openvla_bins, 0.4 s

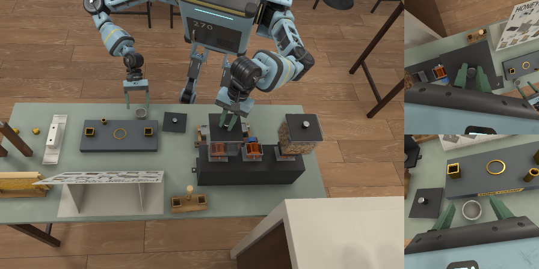R -302 -135 1371, 4 97 23, -99 8 -15, 79. L 81 -33 981, -22 72 65, -89 -42 17, 21. Base. Camera 1210, 8 -50 -86

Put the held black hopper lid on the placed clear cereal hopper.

130 132 133 128 128 128 184 128 129 129 128 128 128 0 128 128 128
